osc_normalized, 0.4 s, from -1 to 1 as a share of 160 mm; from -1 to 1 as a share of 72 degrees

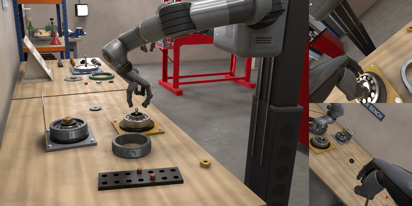R 357 -468 266, 0 -1 -100, 95 33 0, 17, tips 17 30 124, 25 63 125, 6 63 125, -13 40 67. L 456 -19 116, 8 1 -100, 98 19 8, 39, tips 17 -17 124, 26 -73 125, 6 -72 125, -13 -40 66. Camera 574 1158 492, -15 -94 -30, -99 15 0

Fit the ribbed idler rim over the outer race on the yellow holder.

[0.001, 0.001, 0.000, 0.000, 0.000, 0.000, 0.65, 0.000, 0.000, 0.000, 0.000, 0.000, 0.000, 0.000, 0.000, 0.000, 0.000, 0.000, 0.000, -0.059, 0.545, 0.065, 0.021, -0.131, 0.001, 0.42, 0.000, -0.016, 0.001, 0.001, 0.004, 0.000, 0.000, 0.001, 0.000, 0.002, 0.007, 0.002]
